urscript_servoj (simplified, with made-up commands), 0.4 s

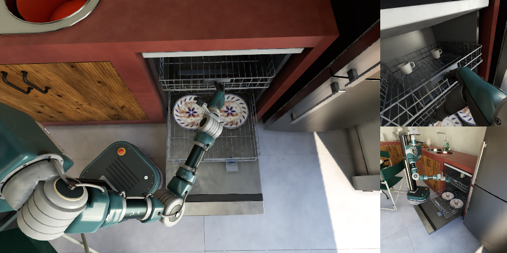R joints 19 29 -24 83 64 -32 26, 625 -103 617, 18 77 -61, 98 -17 8, 96, tips 15 -12 123, 20 105 125, 4 106 125, -13 107 122, -28 104 102. Torso joints 508. Camera 291 -348 1449, 19 21 -96, 69 -72 -2
servoj([0.3311, 0.5094, -0.4128, 1.4533, 1.1242, -0.5607, 0.4530])
rq_move(0)
set_thumb([0.015, -0.012, 0.123])
set_index([0.020, 0.105, 0.125])
set_middle([0.004, 0.106, 0.125])
set_ring([-0.013, 0.107, 0.122])
set_little([-0.028, 0.104, 0.102])
set_torso([0.508])

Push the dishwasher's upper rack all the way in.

servoj([0.4815, 0.3629, -0.4689, 1.2716, 1.0411, -0.5569, 0.4626])
set_index([0.022, 0.108, 0.124])
